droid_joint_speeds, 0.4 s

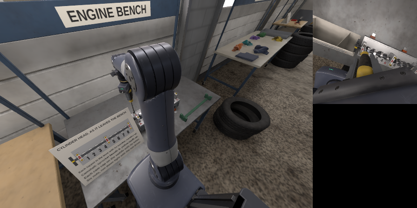R joints 11 20 84 0 75 -50, 468 -78 326, 0 0 -100, 63 -78 1, 32. Torso joints 574. Base. Head -40 48. Camera 1 102 778, 51 -43 -74, -65 -76 0

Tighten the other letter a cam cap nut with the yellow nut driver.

[0.01, -0.01, 0.01, 0.01, -0.01, 2.24, 1.00, 0.000, 0.000, 0.000, 0.000, 0.00, 0.00]
